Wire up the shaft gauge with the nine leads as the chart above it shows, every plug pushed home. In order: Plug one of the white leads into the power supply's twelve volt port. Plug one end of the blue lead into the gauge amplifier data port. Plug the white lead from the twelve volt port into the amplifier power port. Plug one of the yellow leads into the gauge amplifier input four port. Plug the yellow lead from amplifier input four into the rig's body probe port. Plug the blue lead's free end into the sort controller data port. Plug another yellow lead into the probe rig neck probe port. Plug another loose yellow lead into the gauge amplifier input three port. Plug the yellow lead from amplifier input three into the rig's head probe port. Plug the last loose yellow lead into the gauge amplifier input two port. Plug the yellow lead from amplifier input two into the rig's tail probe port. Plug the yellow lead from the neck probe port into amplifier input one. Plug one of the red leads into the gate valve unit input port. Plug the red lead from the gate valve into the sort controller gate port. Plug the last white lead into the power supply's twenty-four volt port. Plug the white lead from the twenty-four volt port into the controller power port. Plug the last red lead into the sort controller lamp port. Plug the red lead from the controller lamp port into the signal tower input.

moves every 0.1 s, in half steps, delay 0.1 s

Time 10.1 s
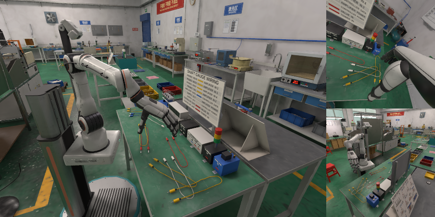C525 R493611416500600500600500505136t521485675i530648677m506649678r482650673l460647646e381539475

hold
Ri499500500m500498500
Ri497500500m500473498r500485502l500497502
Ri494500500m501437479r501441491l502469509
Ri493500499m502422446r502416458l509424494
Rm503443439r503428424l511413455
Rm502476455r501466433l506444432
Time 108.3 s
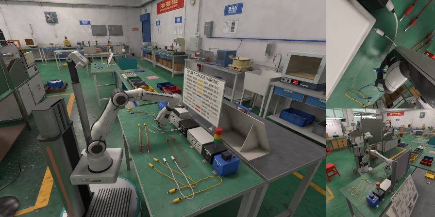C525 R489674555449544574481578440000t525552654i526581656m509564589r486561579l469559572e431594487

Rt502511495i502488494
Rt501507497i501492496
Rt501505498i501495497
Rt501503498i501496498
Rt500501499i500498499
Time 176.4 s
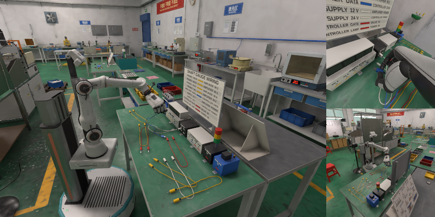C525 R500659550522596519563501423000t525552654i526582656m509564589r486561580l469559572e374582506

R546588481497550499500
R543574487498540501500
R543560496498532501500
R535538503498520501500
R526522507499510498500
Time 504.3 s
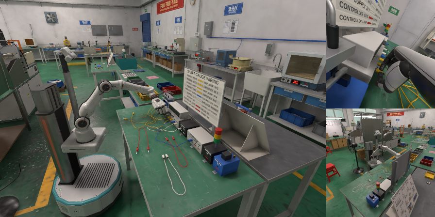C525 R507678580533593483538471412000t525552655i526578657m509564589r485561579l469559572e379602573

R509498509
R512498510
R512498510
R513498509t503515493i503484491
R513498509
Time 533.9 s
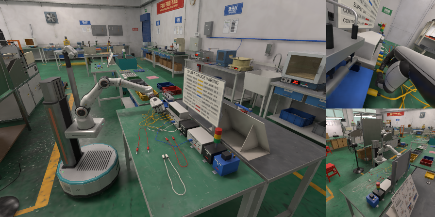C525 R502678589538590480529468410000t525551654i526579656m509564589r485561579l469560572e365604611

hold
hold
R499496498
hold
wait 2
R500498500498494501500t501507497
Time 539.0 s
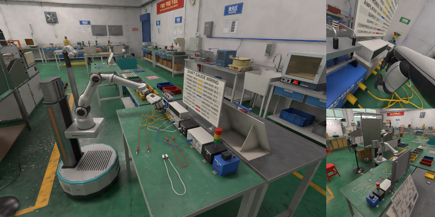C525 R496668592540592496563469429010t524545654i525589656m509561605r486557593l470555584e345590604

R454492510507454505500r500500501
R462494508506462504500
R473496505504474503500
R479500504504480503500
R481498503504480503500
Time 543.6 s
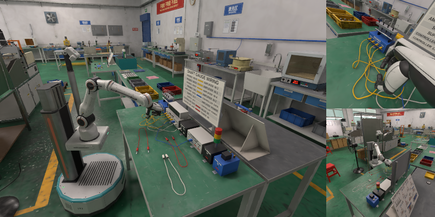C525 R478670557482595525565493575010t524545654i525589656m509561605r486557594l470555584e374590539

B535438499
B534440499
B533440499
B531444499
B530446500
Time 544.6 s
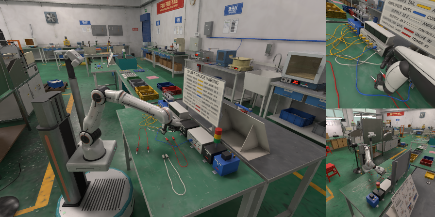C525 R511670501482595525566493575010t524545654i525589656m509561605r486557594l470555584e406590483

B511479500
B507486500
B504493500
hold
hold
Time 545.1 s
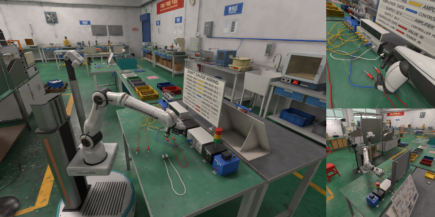C525 R514670495482595525566493575010t524545654i525589656m509561605r486557594l470555584e410590477

hold
hold
R493508504498500501500
R487518509496500502500
R481530516496500504500
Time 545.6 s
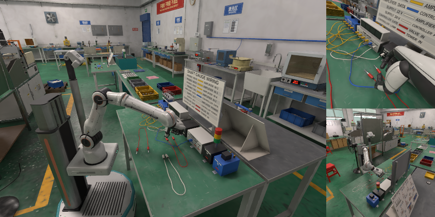C525 R513672496481595524566494575010t524545654i525589656m509561605r486557594l470555584e410589477

R479536517494500505500
R481540516495498503500
R484542513495498503500
R488538508
R495528503
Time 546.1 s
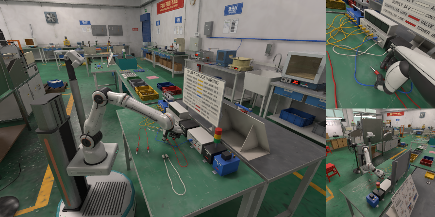C525 R509683499477595519565500576010t524545654i525589656m509561605r486557594l470555584e410589479

R497522499
R497514499
R497510499
R499506498
hold
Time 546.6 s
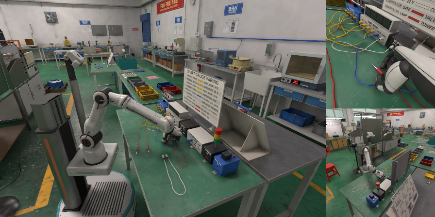C525 R509687499477595519565500576009t524545654i525589656m509561605r486557594l470555584e411590479

hold
Rt500502500i500498500
Rt500504500i500495500
hold
Rt500503500i500495500
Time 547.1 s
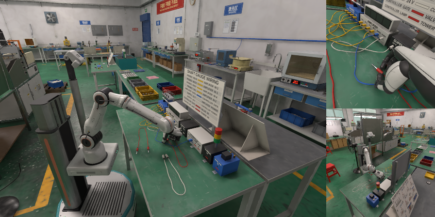C525 R509687499477595519565500576005t525548654i525586656m509561605r486557594l470555584e411590479

Rt500502500i501496500
Ri501496500
Rt500498500i500500501
Rt500503499i500496498m500500499r500500498l500500499
Rt501509497i501491496m500500496r500500496l501500496
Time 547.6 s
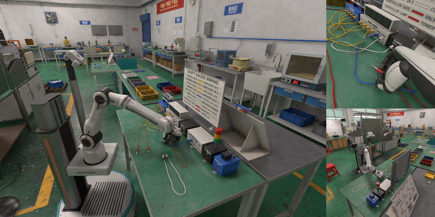C525 R509687499477595519565500576002t525548654i526583657m509561605r486557594l470555584e411590479

R498500501t501513495i502488494m500500495r500500496l501501496
Ri502489495m500500495r500500496l501501496
Rt501511496m500500495r500500496l501501496
Rt501509497i501492497m500500496r500501496
Rt501510496i502490496m500500496r500501496l501501497
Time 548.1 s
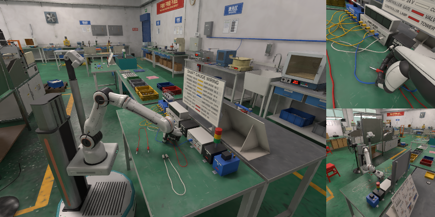C525 R509687499477595519565500576000t525552653i526579655m509561597r486557587l470557578e411590479

Rt501511495i502489495m500500496r500501496l500501497
Rm500500496r500501496l500501497
Rm500500496r500501496l500501497
R496498502
R493482508504504503500m500502498r499502498l500501498
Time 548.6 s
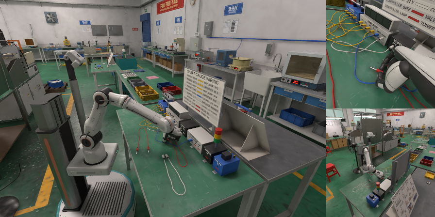C525 R509687500477595519565500576000t524552654i526579656m509561591r486558581l470558574e411590479

R488462517507508505500t501510496i502490495m500502498r499502498
R482438527508510507500t501506498i501494498l500501499
R479422533510512511500t501505498m500501499r500502499
R477416534513514512500
R476418532514514511500t501507497i501493496
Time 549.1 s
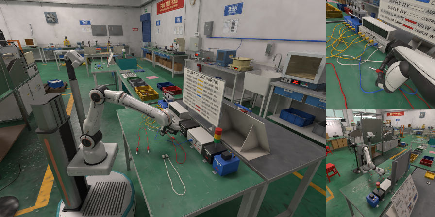C525 R504670508473591530573499569000t524552654i526579657m509564589r486561579l469560572e403586481

R476418532514514511500t501508497i501492496
R475418530515514513500t502510496i502491495
R474416529516514514500t502511495i502490494
R476416528515514513500t502512495i502488494
R479416524515514513500
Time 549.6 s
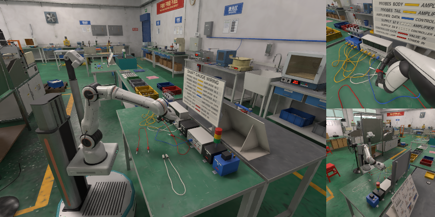C525 R498648517469583546582499557000t524552654i526579656m509564589r486561579l469560572e392583483

R481414521517514512500
R484410517516514510500
R485410514515514508500
R487412511514514506500
R491410509516514505500
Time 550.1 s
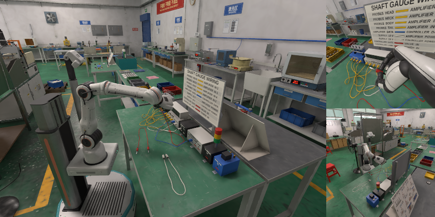C525 R494623522470573561589499545000t524552654i526579657m509564589r486561579l469560572e384582484

R493410508516514505500
R494410505516516505500
R497410499514518506500
R501408497513518504500
R502408495514518502500
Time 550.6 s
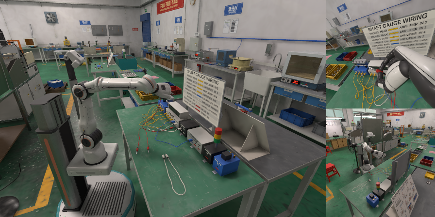C525 R494600524476563574595498532000t524552654i526579657m509564589r486561579l469560572e379582485

R500410491513520500500
R501410488513520500500
R503410487513520500500
R504422487513518498500
R503434487512514496500
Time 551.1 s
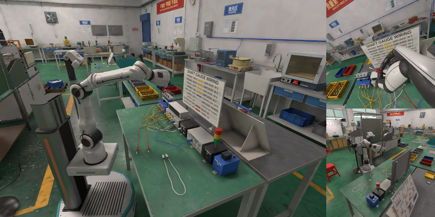C525 R496573522492553584599496512000t524552654i526579657m509564589r486561579l469560572e375581486

R502450490508510498500
R501464493506508499500
R500482496
Rt501511495i502490495
Rt501507497i501493497r499500499
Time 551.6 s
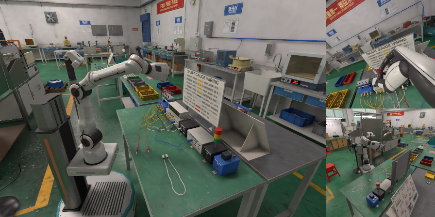C525 R496565520497549587600495506000t524552654i526579657m509564589r486561579l469560572e374581486

Rt501506497i501495497
hold
hold
R500500500i501494497
hold
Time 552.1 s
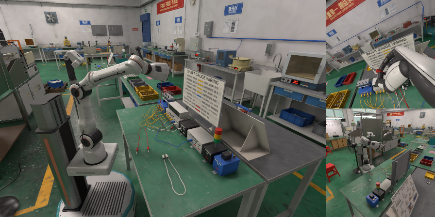C525 R497565520497549587600494506000t524552654i526579657m509564589r485561579l469560572e374581486

R499500498
R499500498
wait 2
R506500477500508500500
R514502453501514502500
R520504428500520504500
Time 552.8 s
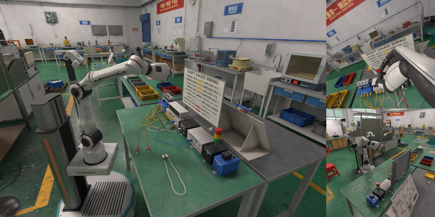C525 R497566519499549587600495504000t524552654i526579657m509564589r485561579l469560572e374581486

R524506414500526504500
R525506407499528503500
R522506406497528504500t501508497i501492496
R520506407497528504500t502509496i502491496
R520506405497528504500t502510496i502490495
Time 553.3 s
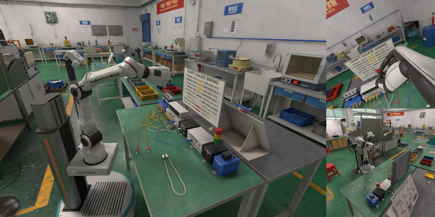C525 R505568493519550584598499479000t524552654i526579657m509564589r485561579l469560572e375581486

R520506405499528503500t502511495i502489494
R520508405497528504500t502513494i502488493
R520510405496528502500
R520510407496528502500
R523510408496528502500
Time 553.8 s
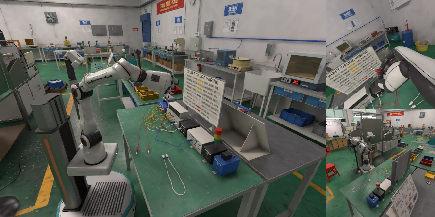C525 R512570466539552576589501454000t524552654i526579657m509564589r485561579l469560572e378582483

R526512409496526502500
R527514411496526502500
R528514410496526500500
R528514410495524498500
R529516411496522500500
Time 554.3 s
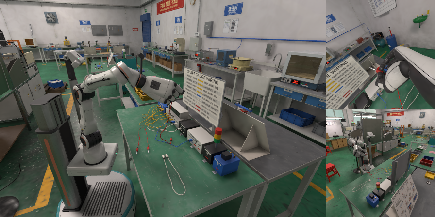C525 R519574443552555565578501437000t524553654i526579657m509564589r485561579l469560572e382582479

R528514421496520500500
R524512436495518498500
R519508453496514497500
R513504469497510499500
R507502483497506499500t502510495i502490495
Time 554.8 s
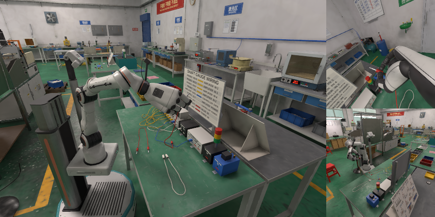C525 R526578422562557553566498425000t524553654i526579656m509564589r485561579l469560572e389584473

R501500497t502509496i502491496
Rt501508496i501492496
Rt501505498i501495498
hold
hold
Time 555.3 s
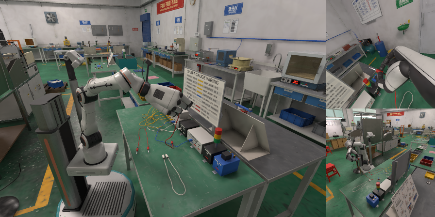C525 R527578421563557552565497424000t524552654i526579657m509564589r485561579l469560572e389584473

R499498503t501506497i501494497
hold
hold
R496498502
hold
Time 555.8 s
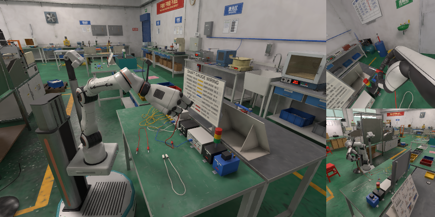C525 R527578421563558552565497424000t524552654i526579657m509564589r485561579l469560572e389584473

hold
hold
R516490487497504499500
R533484472496506496500
R550482457492510493500
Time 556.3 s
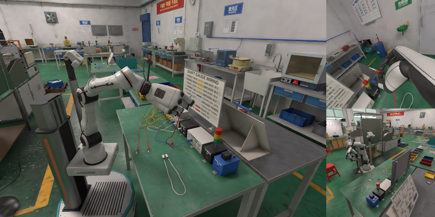C525 R531576418565558549563495423000t524552654i526579657m509564589r485561579l469560572e392585471

R560482445488514490500t501507497i501493497
R564494441487516491500t501508496i501492496
R562508436486518489500t502510495i502491495
R554512430482520487500t502511495i502490494
R546512430479520486500t502512494i503488493
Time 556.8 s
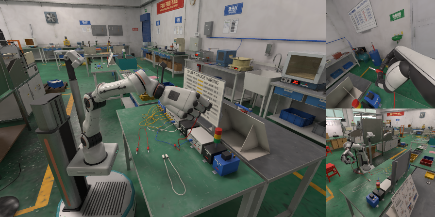C525 R548577400575558532551480416000t524552654i526579657m509564589r485561579l469560572e405590463

R532532439483516493500t501513494
R515554454490510503500t502513494
R497570468497504513500
R482580478502502521500
R470586481505500527500t501511495i500490495
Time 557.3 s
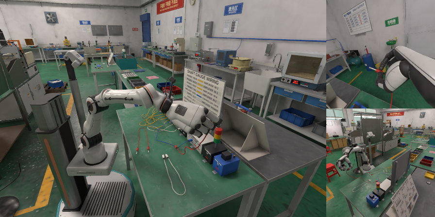C525 R551593387572565523547477415000t525552654i528579657m509564589r485561579l469560572e408593460

R467582483505498527500t501509495i500491495
R467582483500498527500t502511495i501490495
R470584488497496526500t502512494i502489494
R473586500496496524500i502488494
R475588508496496522500
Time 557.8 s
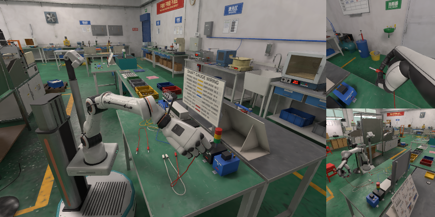C525 R542618384555580524553490416000t524552654i526579657m509564589r485561579l469560572e407593459

R476586519495494521500
R476588523497492521500t502511495i502490495
R477586530497492521500t502512494i502489494
R480582532496492520500t502513494i502488494
R499578543496490518500
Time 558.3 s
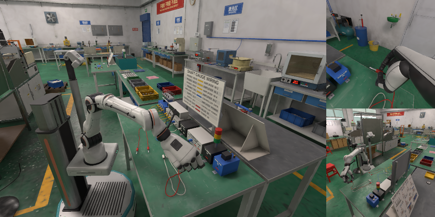C525 R535642390538589525559497420000t524552654i526579657m509564589r485561579l469560572e406591462

R519576551492486515500
R533570557493484513500
R537564560494486510500t502509495i502491495
R534554555495488507500t502508496i502493496
R529542548496488506500t501506497i501495497
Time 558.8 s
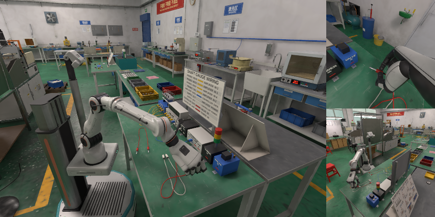C525 R542660403525594523569500427000t524552655i526579657m509564589r485561579l469560572e411593463

R522528536497490504500t501507497i501493497
R515520526498494501500t501506497i501494497
R507510514t501508496i501493496
Rt501506497i501494497
hold
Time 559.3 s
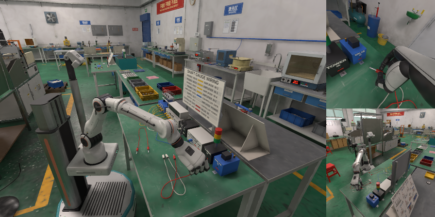C525 R546667410521595523573500432000t524552654i526579657m509564589r485561579l469560572e415595464

hold
hold
hold
R506504504496510497500
R515512508491520496500
R521516514488524495500
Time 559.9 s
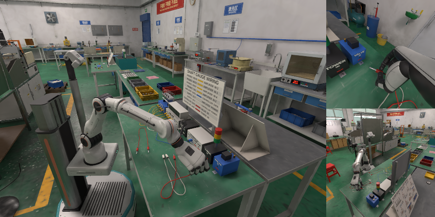C525 R548668410523595520570498428000t524552654i526579657m509564589r485561579l469560572e415594466

R521516514488528495500t501508496i501493496
R522518513486530494500t502509495i502491495
R525518514484530495500t502511495i502490495
R527518518485532496500t502512494i502489494
R527516518485530496500t502513494i502488494
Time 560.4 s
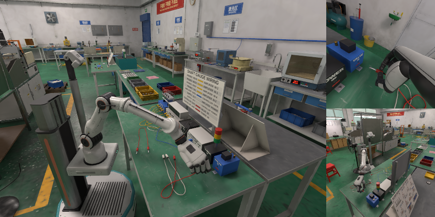C525 R555673413531595502548486413000t524552654i526579657m509564589r485561579l469560572e420596472

R529518517485528496500
R527516513489520496500
R524514512
R514508506
R505504502
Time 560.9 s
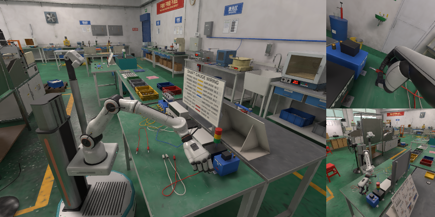C525 R562678416532594489532478408000t524552655i526579657m509564589r485561579l469560572e428601474

Rt501509496i501491496
Rt501506497i501494497
hold
R503496505498498501500
R512494510497496499500
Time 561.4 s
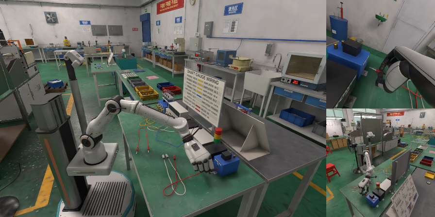C525 R563678416532594488532478408000t524552655i526579657m509564589r485561579l469560572e428601474

R516496510499494498500
R515498508
R512498505
R509496504
R506498504
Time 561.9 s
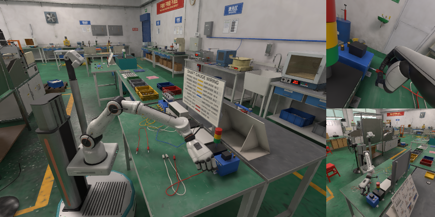C525 R566678418533594489535477409000t524552655i526579657m509564589r485561579l469560572e430603475

R504498504
R504498503
hold
hold
hold
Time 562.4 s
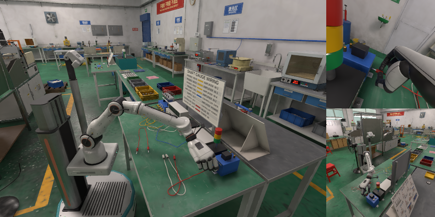C525 R568678419533594489535477409000t524552655i526579657m509564589r485561579l469560572e432604475

R500498500498498501500t501507497
R503498501498496501500t501508496i501493496
R504498503497496499500
R505498502497496499500
R506498504498496501500
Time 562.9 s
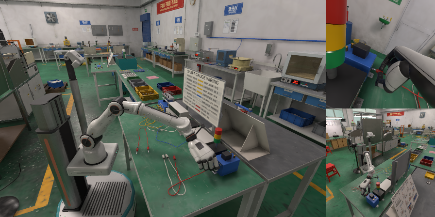C525 R569678419533594488538475411000t524552654i526579657m509564589r485561579l469560572e432604475

R507498505
R510498506t502509496i502492496
R511498508t502511495i502490495
R508498507t502513494i502488494
R503498505t502514493i502487493
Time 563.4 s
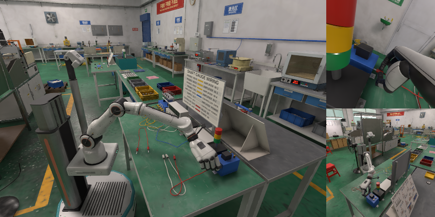C525 R571678420532594488538475411000t524552654i526579657m509564589r485561579l469560572e434606475

Rt503516492i503485492
Rt503517491i503484491
R503498505
R506498508
R509498509
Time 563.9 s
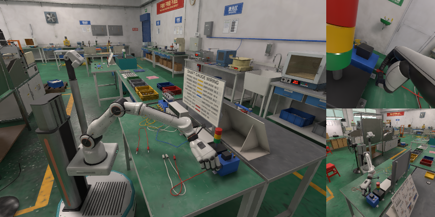C525 R571678420532594488538475411000t524553654i526579657m509564589r485561579l469560572e434606475

R510496511
R510496511
R511498513
R513498512
R513498512
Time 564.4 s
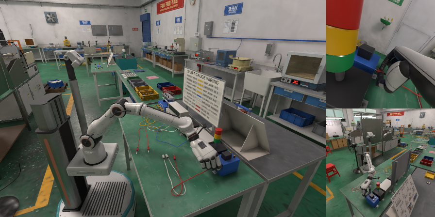C525 R573678421533594488538476411000t523553654i526579657m509564589r485561579l469560572e435607475

R511496513
R511496513
R511496513
R511496513
hold
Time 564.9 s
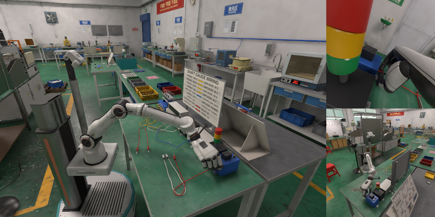C525 R575678421532594488538476411000t522553654i526579657m509564589r485561579l469560572e436608475

hold
R500498504500500500500
R495498498t504512495i502488494
R495498498t501504498i501496498
Rt499500500i500501500l500500501
Rt499499500l500500501
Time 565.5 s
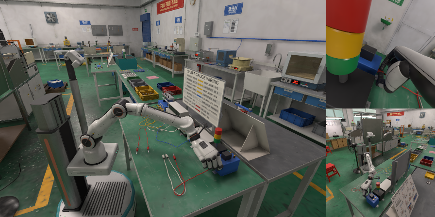C525 R574678421532594488538476411000t523552654i526580657m509564589r485561579l469560572e436608475

Rt499498500i499502500l501500500
Rt500497500i500502500l501500500
Rt500493500i499506499m500499503r500499502l501499501
Rt501493500i499508499m500499508l500500504
Rt501496500i499506499m500497511r500497509l500498505
Rt502499500i500502500m500498510r500498506l501497508
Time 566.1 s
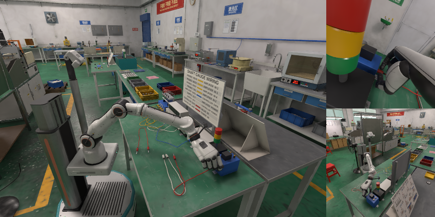C525 R574678421532594488538476411009t523545654i525588656m509563594r485560581l468559575e436608475

R496494500m500500508r501496506l502497507
R485478501m500500503r501498505l501500504
R471460501500494500500m500501503l501500502
R462448505504476503500r500500503l500500502
R457452508506462504500r500501502
